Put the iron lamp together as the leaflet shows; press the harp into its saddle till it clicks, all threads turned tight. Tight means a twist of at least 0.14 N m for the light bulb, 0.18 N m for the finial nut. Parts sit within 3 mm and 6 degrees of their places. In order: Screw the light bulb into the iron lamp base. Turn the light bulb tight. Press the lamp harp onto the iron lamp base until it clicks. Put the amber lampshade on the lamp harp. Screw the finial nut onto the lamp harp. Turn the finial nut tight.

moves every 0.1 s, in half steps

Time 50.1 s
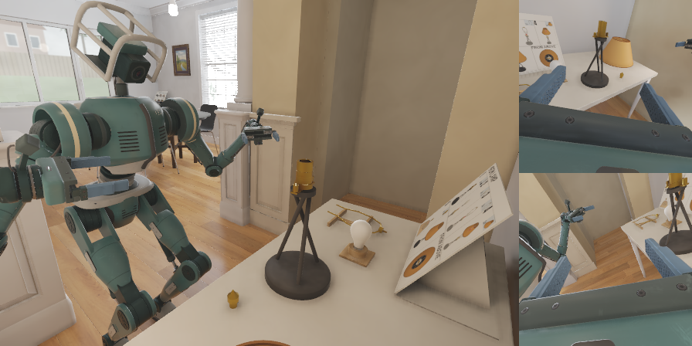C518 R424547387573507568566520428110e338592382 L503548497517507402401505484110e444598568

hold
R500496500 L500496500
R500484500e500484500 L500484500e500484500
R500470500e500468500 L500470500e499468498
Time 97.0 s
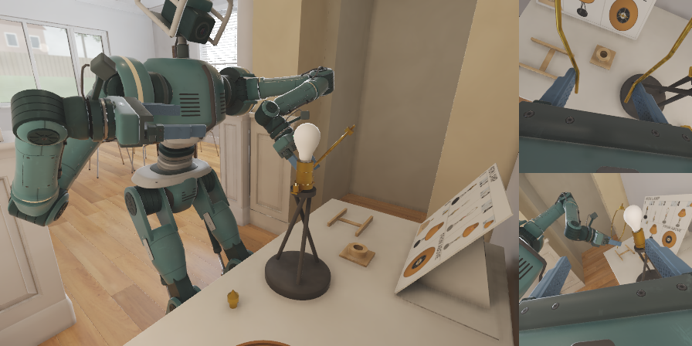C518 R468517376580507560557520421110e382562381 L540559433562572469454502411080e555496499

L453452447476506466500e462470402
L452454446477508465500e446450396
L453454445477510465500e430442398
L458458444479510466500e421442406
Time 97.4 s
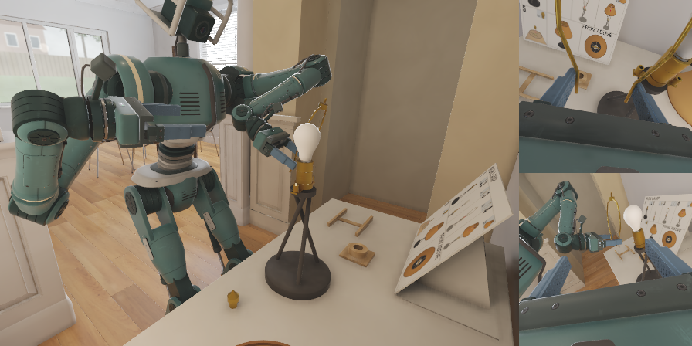C518 R468517375580507560557520421110e382562381 L529547420577543453449499414080e543487477

L467464433480510465500e408444411
L475468420481510467500e408458423
L494482411487506478500e439486448
L516496415493504490500e470508472
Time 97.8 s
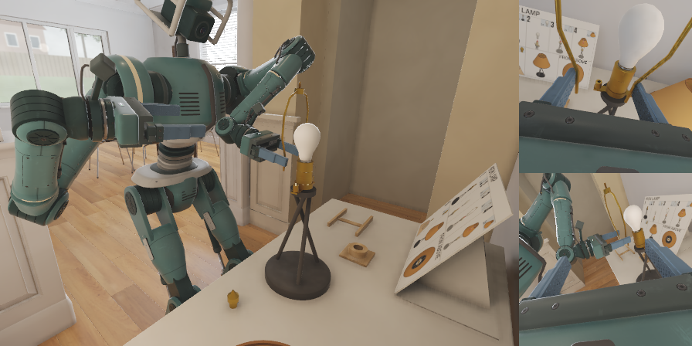C518 R468517375580507560557520421110e382562381 L524541403581518445444500417080e526480461

L523504432497502495500
L518508453
L510506476
hold
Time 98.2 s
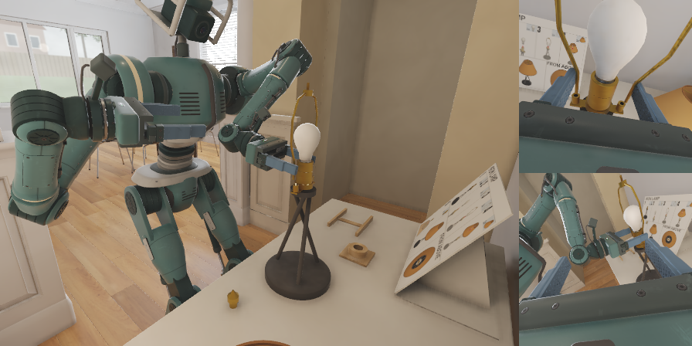C518 R468517375580507559557520421110e382562381 L528541392581516444443500418080e524482458

hold
hold
hold
L504502499500502500500
L507506500
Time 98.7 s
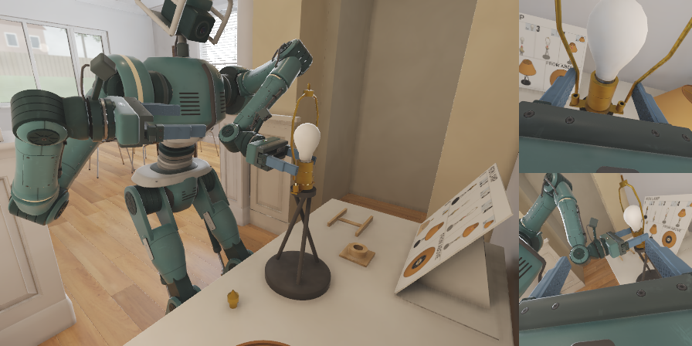C518 R468517375580507560557520421110e382562381 L528541392581516444443500418080e525482459

L507508500500504500500
L504508499
L503510500
L502510499
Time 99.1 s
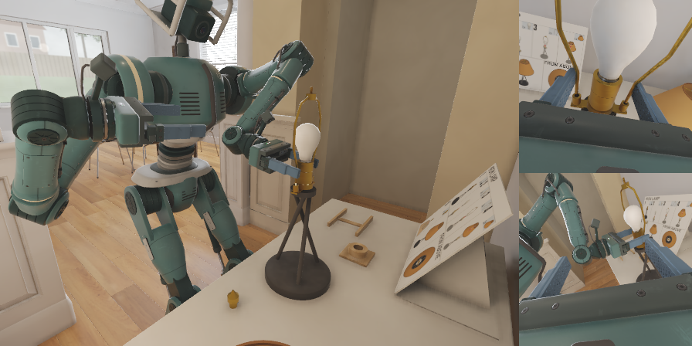C518 R468517376580507560557520421110e382562381 L529543392580516442441500419080e526483459

L500510500499500498500
L500512500
L500500500
L500492500
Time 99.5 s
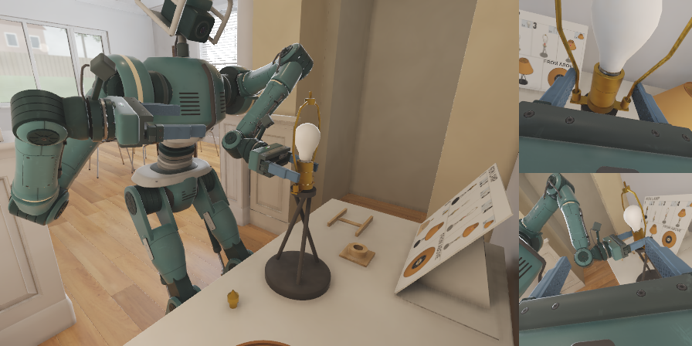C518 R468517375580507560557520421110e382562381 L529545392580515442441500419080e525484458

hold
hold
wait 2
L502488499
L500478500
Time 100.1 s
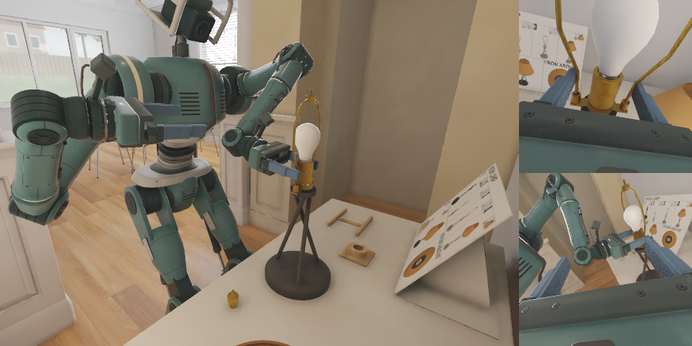C518 R468517375580507560557520421110e382562381 L529544392580515442441500419080e526483459

L500484500
hold
hold
L498502501
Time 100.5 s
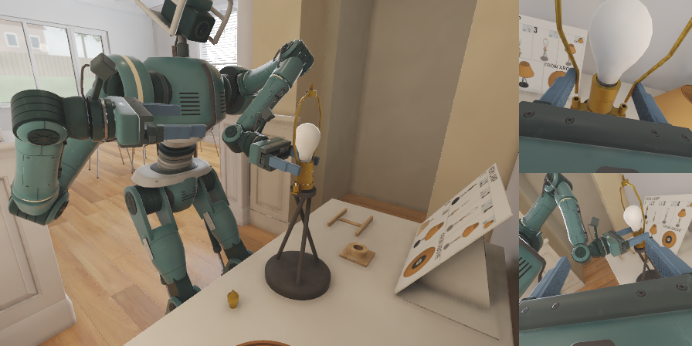C518 R468517375580507560557520421110e382562381 L529541392580515442441500419080e526482460

L498506501498498501500
L498510501496496501500
L499512498
L500512500
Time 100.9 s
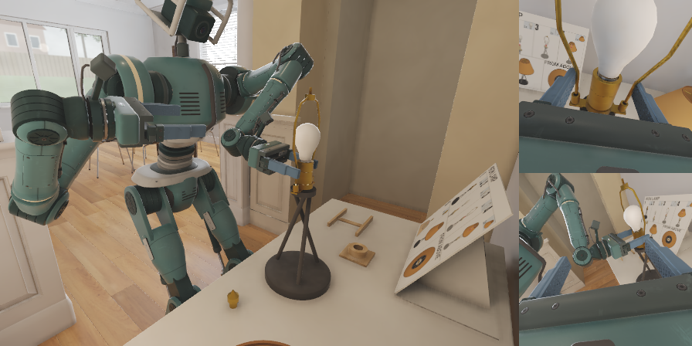C518 R468517375580507560557520421110e382562381 L529544392581514443443499418080e525484458

L500510500
L500510500
L500512500
L498512501
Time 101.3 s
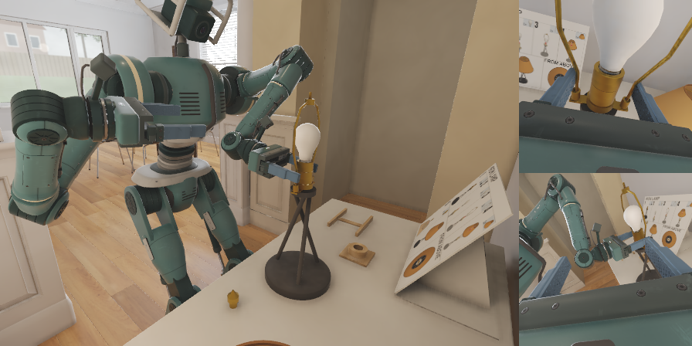C518 R468517375580507560557520421110e382562381 L529546392581514443443499418080e525486458

L498510501
L500506500
hold
hold
L500504500
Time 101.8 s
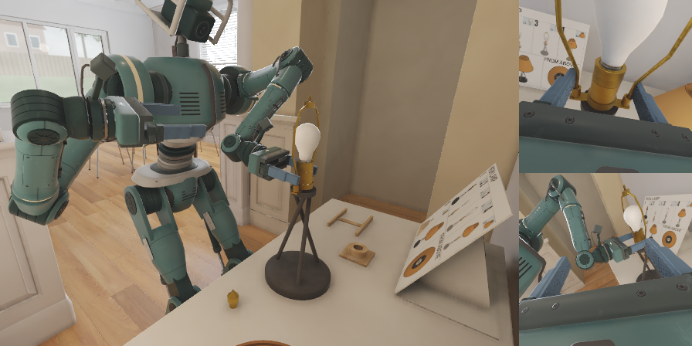C518 R468517376580507560557520421110e382562381 L529547392581514443443499418080e525487457

L500506500
L500510500501500502500
L500512500
L500514500
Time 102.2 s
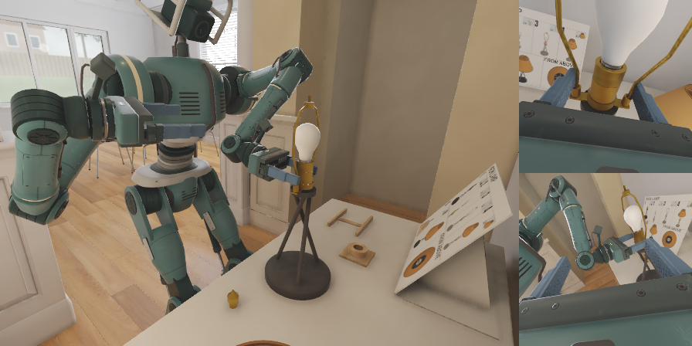C518 R468517376580507560557520421110e382562381 L529548392581513443443498418080e525488457

hold
hold
L500506500
L500502500
L500498500
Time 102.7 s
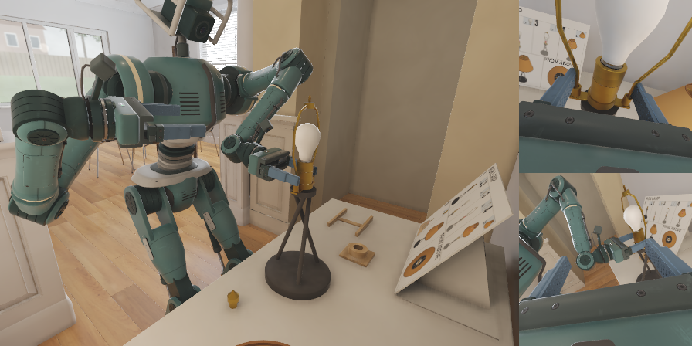C518 R468517376580507560557520421110e382562381 L529548392581514443443498418080e525488457

L500494500
hold
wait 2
L500500500500500500500
hold
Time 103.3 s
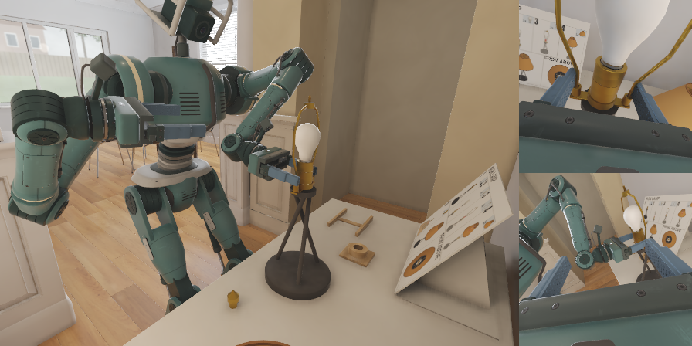C518 R468517375580507560557520421110e382562381 L529548392581515443443498418080e526487457

hold
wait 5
L500500500500500500516
hold
hold
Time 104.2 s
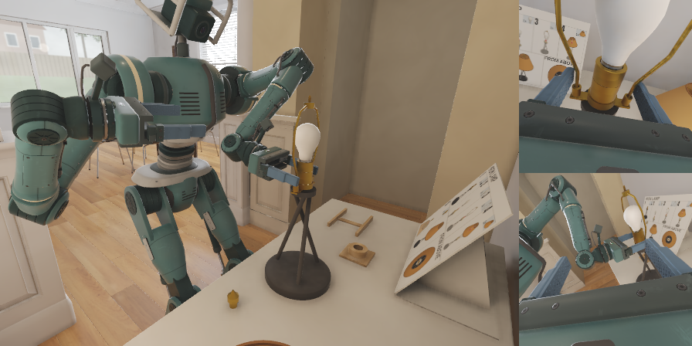C518 R468517375580507560557520421110e382562381 L529548392581515443443498418092e526487457

hold
hold
hold
R511514480495508511460 L482494513499500498504
R522528458492518523460 L465488527
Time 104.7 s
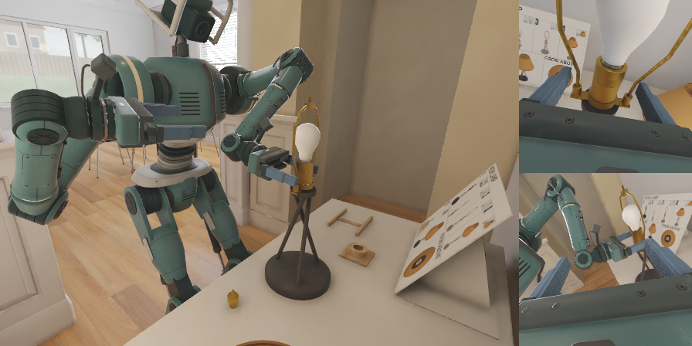C518 R469518374581510558555521419110e382561380 L528547393581515443443498418100e525487457

R529540438487526534460 L456490546502502503500
R534550424483532539460 L463496563507502507500
R538556415481536543460 L502508575512502514500
R538556412481540545460 L543520578517504517500e557470563
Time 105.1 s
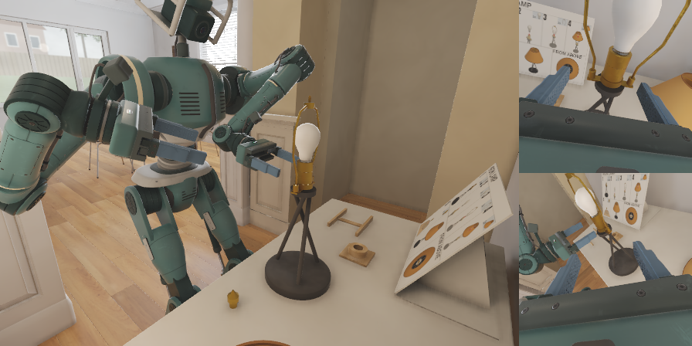C518 R476528359585538537530523407074e377550372 L522547405579522443441499419100e528485460

R539556409479544547460e502432454 L566526576519504521500e566462583
R535556407478544542468e520444459 L566524573521504522500e564464594
R532556406477546541500e535458463 L565524574521506522500e561466606
R529556406477548541500e555476466 L566526576521506522500e556472620
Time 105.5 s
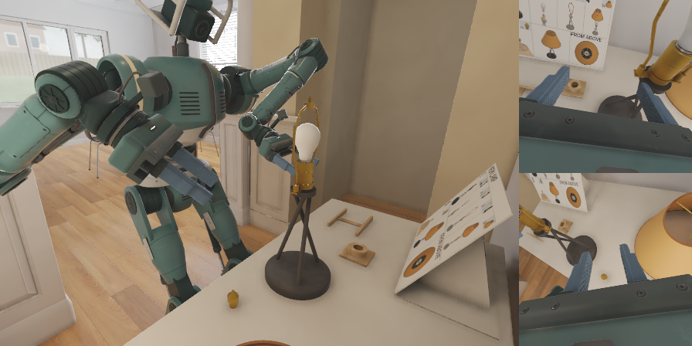C518 R484540339574568503493512401038e381538363 L536552421571542444438501422100e542477480

R529552406478548538500e572492471 L564526577521506522500e559496642
R529552406478548538500e587502478 L563526575521506522500e558524665
R529550406475548537500 L563526575521506522500e544542677
R529550409473548534500 L563524575518506522500e522548676
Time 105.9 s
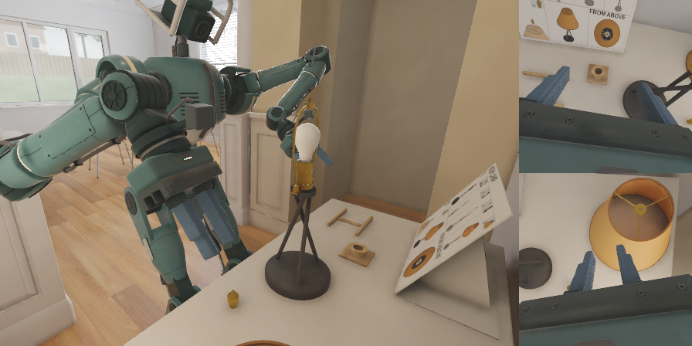C518 R490551319547583469459489409033e399537358 L549558438560561449434502425100e553481514

R528552414475542530500 L563524575518508522500e499550665
R526552425480534524500 L563522575519508521500e482548648
R520550445488520514500 L559520569517506520500e474546619
R515544465493508505500 L550518560514506517500e473542590
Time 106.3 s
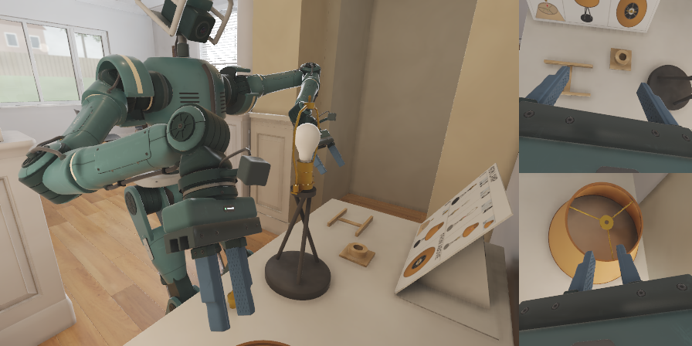C518 R495562303522583448442468425033e415538358 L563562454547576454430501429100e551491546

R509526481 L538514547512506514500e478532562
L528508532509504509500e484524540
L514504517
R501500502500500500500 L505502507
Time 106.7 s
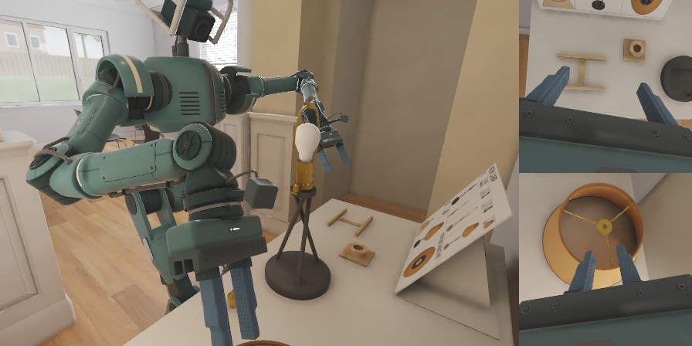C518 R496565301521582447442467426033e416538358 L569564461540582458427500431100e547497555

hold
L500500500501500502500
hold
hold
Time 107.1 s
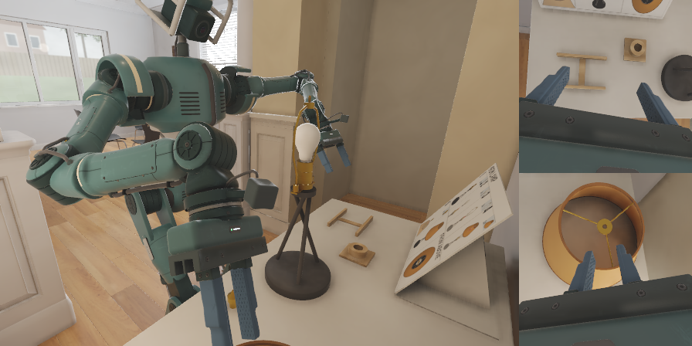C518 R496565301521582447442467426033e417538358 L569565461539582458427499431100e547496555

R499514491
R499528481
R501538474
R503540473
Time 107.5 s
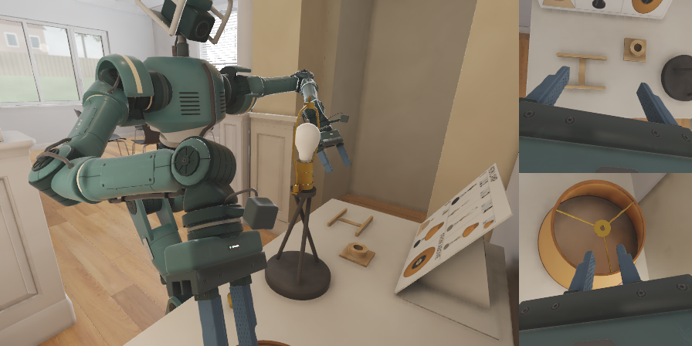C518 R496570297521582447442467426033e417539359 L569564461539582458427500431100e547496555

R504534478
R504524485499500498500
R504512492
hold
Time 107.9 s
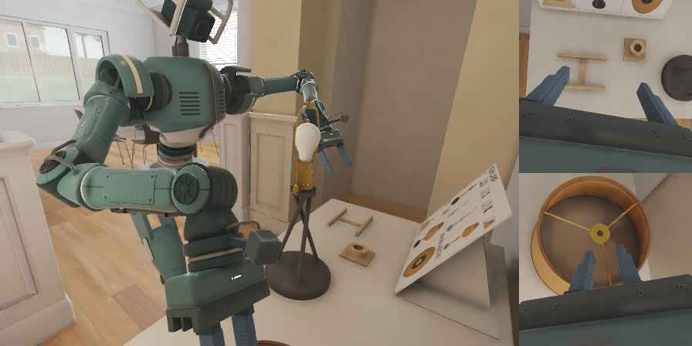C518 R497576294522582447442467426033e419540359 L569564461539582458427500431100e547496555

R500500500
hold
R497500500500500500468
hold
R500500500
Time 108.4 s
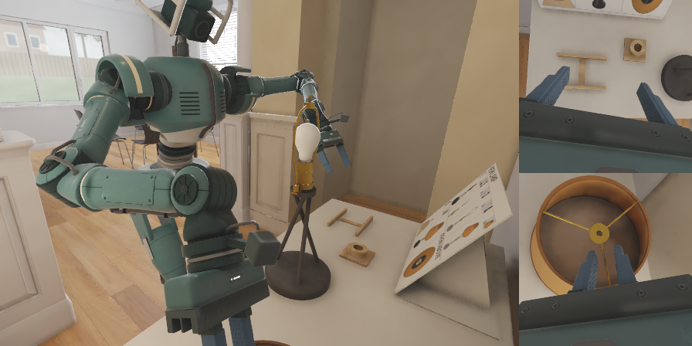C518 R497576294522582447442467426021e419540359 L569564461539582458427500431100e547496555

hold
hold
hold
hold
hold
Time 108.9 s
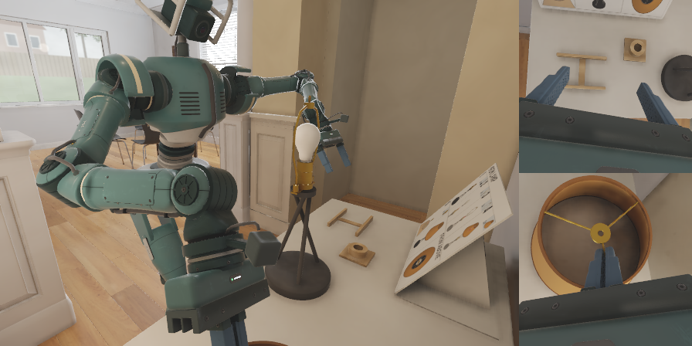C518 R497576294522582447442467426003e419540359 L569564461539582458427500431100e547496555

R500486500
R501468502
R502446503500498500500
R504430509500494500500
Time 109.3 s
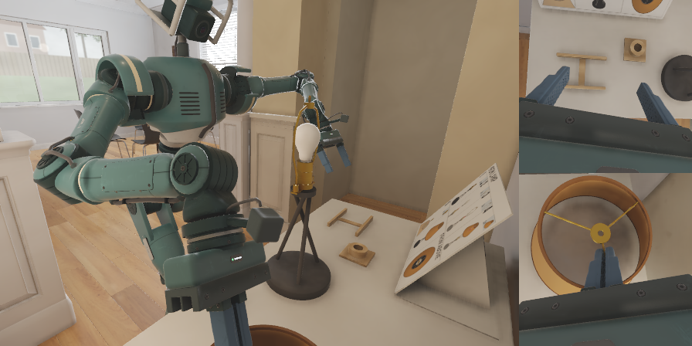C518 R497568294522582448443467425003e419538358 L569565461539582458427500431100e547496555

R506414523501488502500
R509404530504484502500
R510400535504482502500
R511400536501480502500
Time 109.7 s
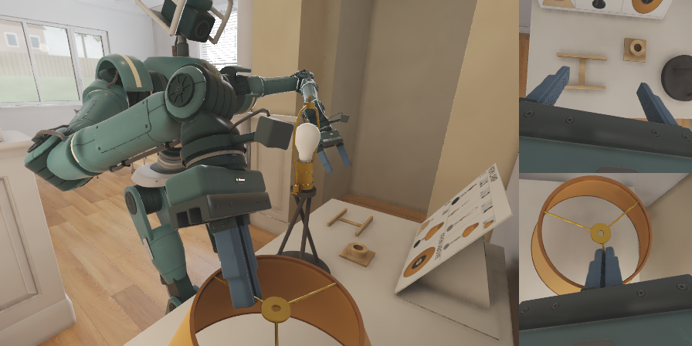C518 R499548301526584453453468418003e420531356 L569565461539582458427500431100e547496555

R511398539501480502500
R511396539503480500500e521462492
R512398538503478500500
R512398538503478500500 L500500500
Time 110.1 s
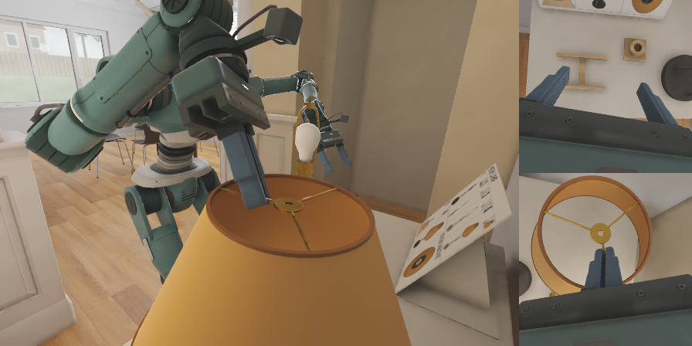C518 R501526309532585459467470411003e424522354 L569565461539582458427500431100e547497555

R511398539503480500500
R511398539502480499500
R512398538500480500500e520436501
R512398538500480500500e514422502 Le500502500
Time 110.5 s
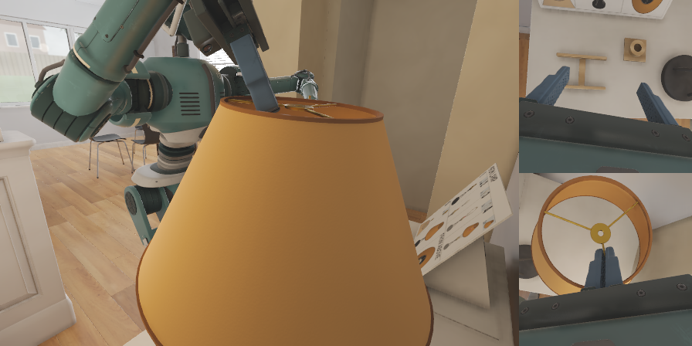C518 R503504318537586466481471406003e429509353 L569565461539582458427500431100e547497555

R512398538502480499500e508412504
R511398539502480499500e504410509
R511396539500478497500e503406515
R511398539500478497500e506412523
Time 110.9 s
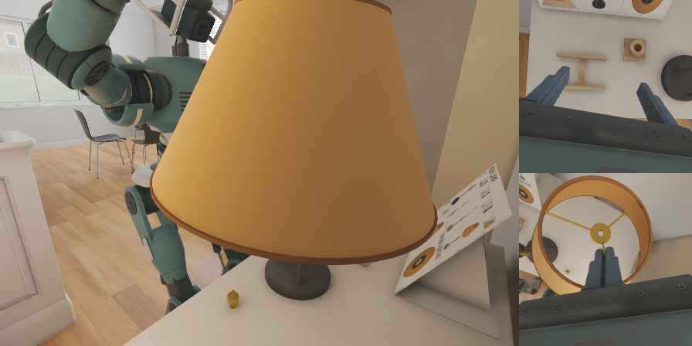C518 R505484325541587472494472404003e431490356 L569565461539582458427500431100e547496555

R512400541499480496500e512416528
R514402547499480496500e520422535
R516408560499478496500e521428539
R519418572498476497500e519436541
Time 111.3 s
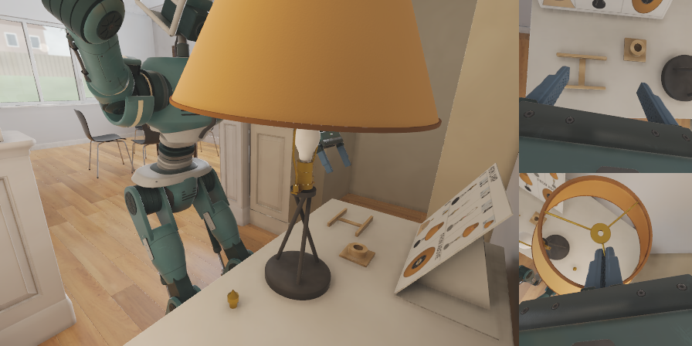C518 R509461338548586481511472405003e434473363 L569565461539582458427500431100e547497555

R521436585498476497500e513450532
R524452596499476496500e507464524
R526474602499478496500e498478514
R525494605499480496500e498492504
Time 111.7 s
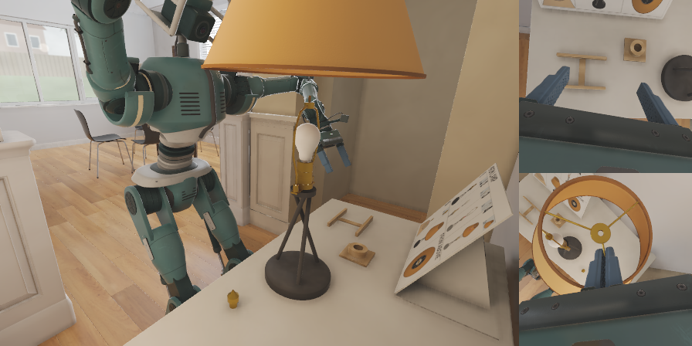C518 R513453356552584487525471408003e436464369 L569565461539582458427500431100e547497555

R525516605499480496500
R525536598499480496500
R525560583500484497500
R520580567500488497500
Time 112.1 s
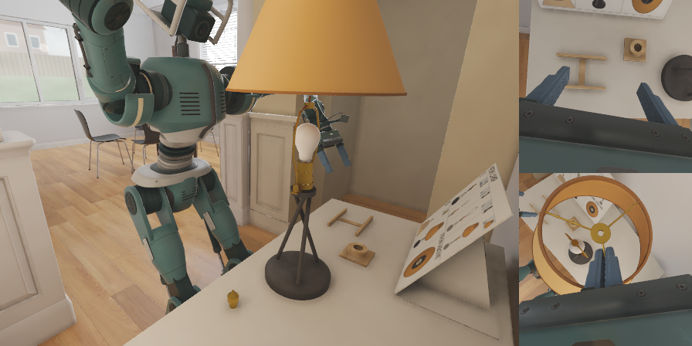C518 R519462378556583494537469413003e437469366 L569565461539582458427500431100e547497555

R515594546
R512602528502496499500
R510604515
R509602509501500502500
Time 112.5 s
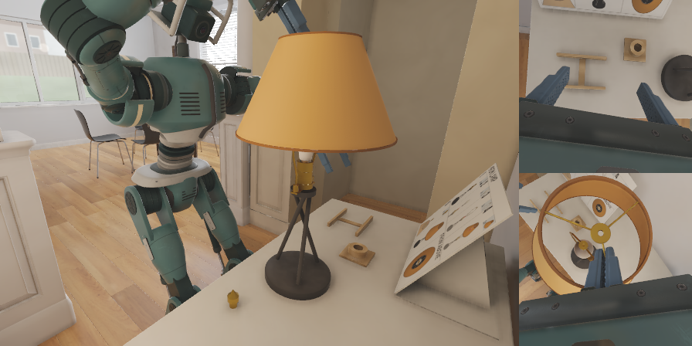C518 R522481384557582496539468414003e435481360 L569565461539582458427499431100e547497555

R506590508
R505574507
R503556505
R502538503
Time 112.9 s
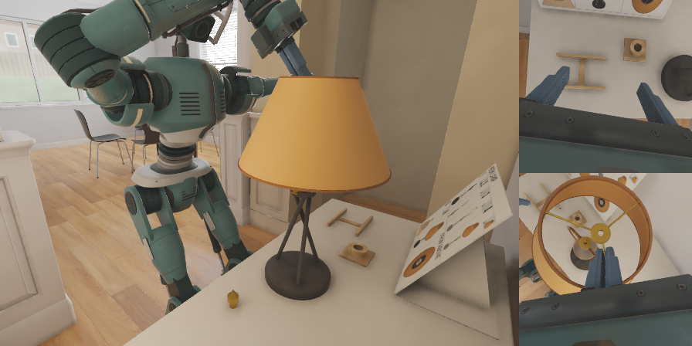C518 R523499385557582496539469413003e433490356 L569565461539582458427500431100e547497555

R501518502
hold
hold
R500500500
R498502504
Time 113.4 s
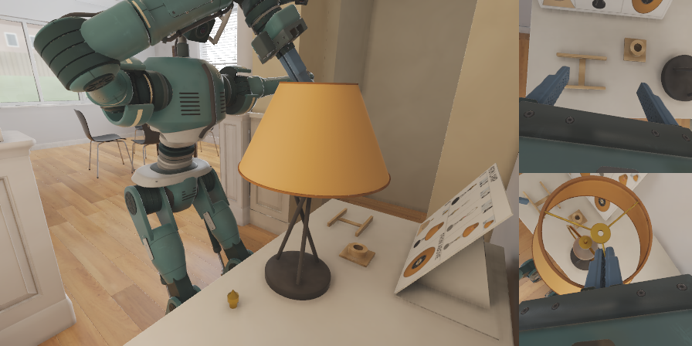C518 R523501385557582496539469413003e433491356 L569565461539582458427500431100e547497555

R497506507
R495506506
R495506506
R495506506
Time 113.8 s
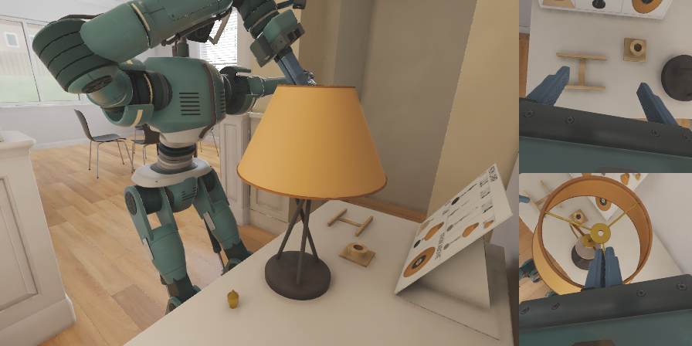C518 R523502387557582496539469413003e433492356 L569565461539582458427500431100e547497555

R496506508
R496506508503500500500
R496506508
R495506506
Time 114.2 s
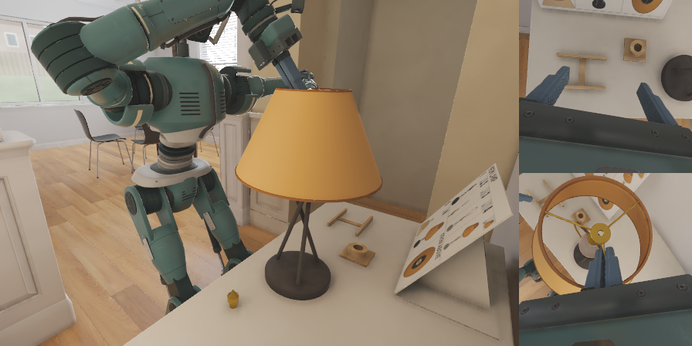C518 R522504388556583497539470413003e432493356 L569565461539582458427500431100e547497555

R496506505
R496506505
R497508507
R498508504
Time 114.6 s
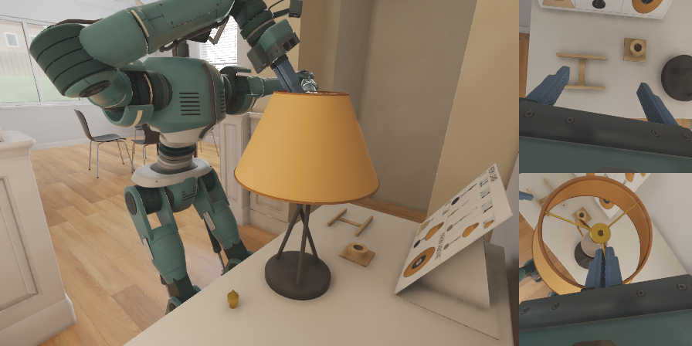C518 R521506390556583497539470413003e432493355 L569565461539582458427500431100e547497555

R498510501
R500510500
R500510500
R500508500
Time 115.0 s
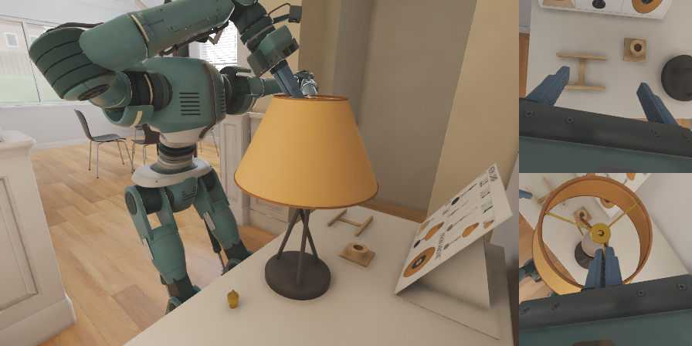C518 R521508390556583497540470413003e432495355 L569565461539582458427500431100e547497555

R500510500
R500508500
R500508500
hold
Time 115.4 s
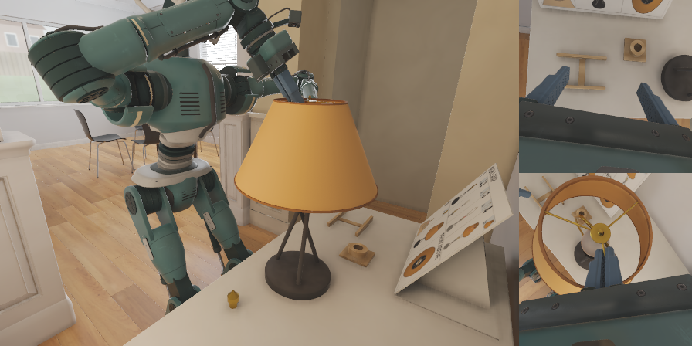C518 R521510390557582497539470413003e431496355 L569565461539582458427500431100e547497555

R500500500
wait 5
R500500500500500500516
hold
hold
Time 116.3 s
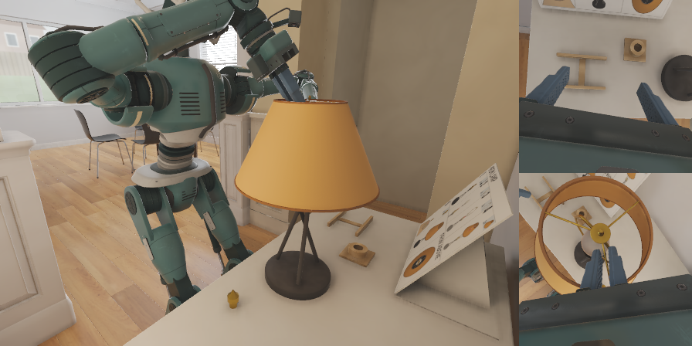C518 R521510390556582497539470413016e431496355 L569565461539582458427500431100e547497555

hold
hold
hold
hold
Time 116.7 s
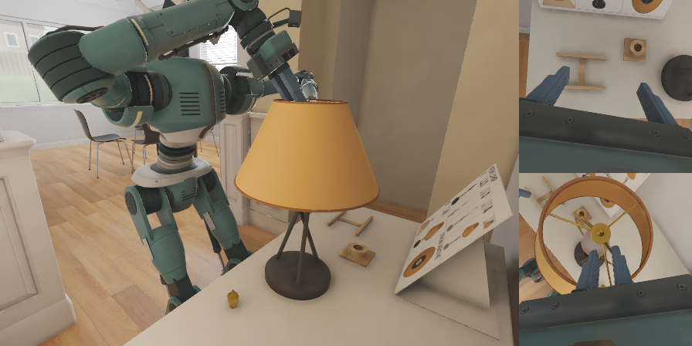C518 R521510390556582497539470413019e431496355 L569565461539582458427500431100e547497555

hold
hold
hold
hold
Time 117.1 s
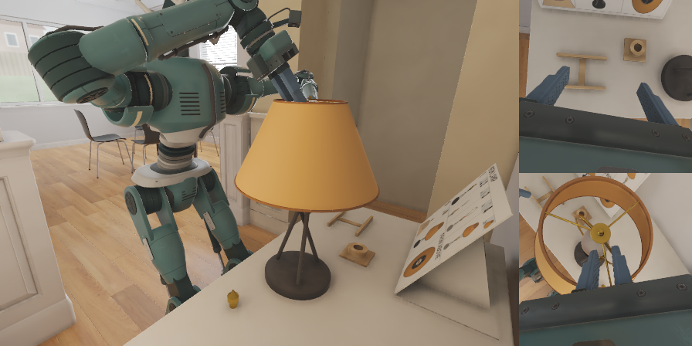C518 R521510390556582497539470413019e431496355 L569565461539582458427500431100e547497555

hold
hold
R486482500500500500527
R470462499
